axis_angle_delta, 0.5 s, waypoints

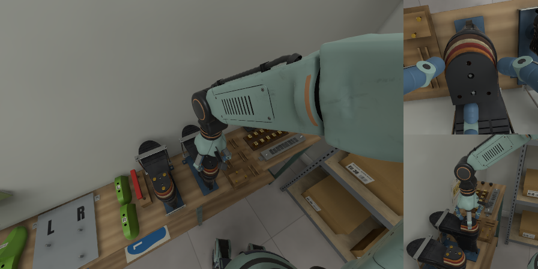R 302 231 1033, -3 -1 -100, 5 100 -1, 63, tips 0 -39 147, 34 20 147, -34 20 146. Base. Camera 46 221 1519, 59 9 -80, 14 -99 0

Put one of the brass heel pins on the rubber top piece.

position: 0.6 -2.6 2.8; gripper: 4.1; thumb: 0.0 1.3 0.0; index: -1.0 -0.6 0.0; middle: 1.0 -0.6 0.0
base: 0.0 0.0 0.0
